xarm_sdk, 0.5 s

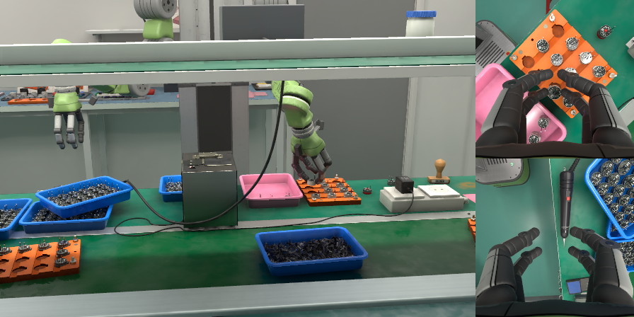R 433 -444 157, 0 1 -100, 100 -7 0, 47, tips 18 -31 146, 18 31 146, -18 31 146, -18 -31 146. L 557 266 64, -29 29 -91, 73 69 -1, 5, tips 18 11 145, 18 -10 144, -18 -18 146, -18 18 147. Base. Camera 1971 -67 525, -96 7 -27, 8 100 -1
right.set_servo_cartesian([433.3, -443.8, 156.8, -179.8, -0.8, 85.9])
right.set_gripper_position(314)
right.move_thumb(18.3, -31.1, 146.4)
right.move_index(18.4, 31.4, 146.3)
right.move_middle(-18.4, 31.0, 146.2)
right.move_ring(-18.4, -30.8, 146.3)
left.set_servo_cartesian([556.8, 265.5, 63.9, -179.6, -24.2, 133.2])
left.set_gripper_position(36)
left.move_thumb(18.4, 11.0, 144.7)
left.move_index(18.4, -10.4, 143.5)
left.move_middle(-18.4, -17.9, 146.3)
left.move_ring(-18.4, 18.5, 146.6)
base.move(0.0, 0.0, 0.0)

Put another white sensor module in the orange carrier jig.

right.set_servo_cartesian([433.4, -443.8, 156.7, -179.8, -0.9, 85.9])
right.set_gripper_position(316)
right.move_thumb(18.3, -31.7, 146.5)
right.move_index(18.4, 31.9, 146.2)
right.move_middle(-18.4, 31.2, 146.1)
right.move_ring(-18.4, -31.5, 146.5)
left.set_servo_cartesian([558.8, 267.9, 44.6, -179.8, -23.9, 131.0])
left.move_thumb(18.4, 10.8, 144.6)
left.move_index(18.4, -10.1, 143.4)
left.move_middle(-18.4, -9.9, 143.3)
left.move_ring(-18.4, 10.2, 143.8)
